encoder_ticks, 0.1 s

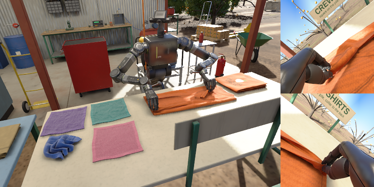R joints 42 51 -49 104 11 -50 58, 594 -270 838, 42 0 -91, 91 0 42, 0, tips 15 39 124, 22 51 126, 5 49 126, -13 47 122, -27 48 109. L joints 39 54 -55 122 3 -63 69, 515 220 844, 42 0 -91, -91 0 -42, 0, tips 15 -40 125, 22 -53 126, 4 -48 126, -13 -47 122, -28 -49 109. Torso joints 250. Base. Camera 1537 -615 1516, -85 21 -48, 28 96 -6
2524,2627,1496,3234,2179,1474,2703,0,15,39,124,22,51,126,5,49,126,-13,47,122,-27,48,109,2493,2666,1425,3438,2079,1328,2835,0,15,-40,125,22,-53,126,4,-48,126,-13,-47,122,-28,-49,109,250,0,0,2048

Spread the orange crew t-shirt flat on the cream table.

2518,2629,1497,3240,2174,1473,2708,0,21,80,99,18,24,112,5,36,118,-13,47,122,-27,48,109,2482,2672,1425,3450,2069,1326,2843,0,22,-84,98,18,-26,112,6,-35,119,-13,-47,122,-28,-49,109,250,0,0,2048
